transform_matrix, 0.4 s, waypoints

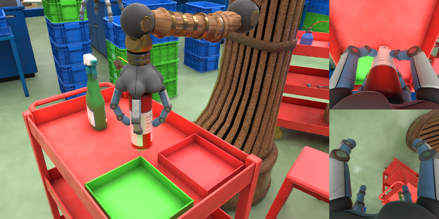R 551 -434 995, 0 0 -100, 0 100 0, 195, tips 0 -110 179, 109 0 179, 0 109 179, -109 0 179. L 723 357 840, 0 0 -100, -57 -82 0, 59, tips 0 36 177, 40 0 176, 0 -43 177, -39 0 176. Camera 1001 966 1257, -44 -75 -49, -87 50 1
right matrix: -1.000 0.001 -0.003 0.551 0.001 1.000 0.001 -0.434 0.003 0.001 -1.000 0.995; gripper: 0.195; thumb: 0.000 -0.110 0.179; index: 0.109 0.000 0.179; middle: 0.000 0.109 0.179; ring: -0.109 0.000 0.179
left matrix: 0.820 -0.572 0.000 0.723 -0.572 -0.820 0.000 0.357 0.001 0.000 -1.000 0.840; gripper: 0.059; thumb: 0.000 0.036 0.177; index: 0.040 0.000 0.176; middle: 0.000 -0.043 0.177; ring: -0.039 0.000 0.176

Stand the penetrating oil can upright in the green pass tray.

right matrix: -1.000 0.001 -0.001 0.551 0.001 1.000 0.000 -0.433 0.001 0.000 -1.000 0.995
left matrix: 0.820 -0.572 0.001 0.775 -0.572 -0.820 0.000 0.486 0.000 -0.001 -1.000 0.839; gripper: 0.044; thumb: 0.000 0.015 0.167; index: 0.013 0.000 0.164; middle: -0.001 -0.012 0.163; ring: -0.012 0.000 0.163
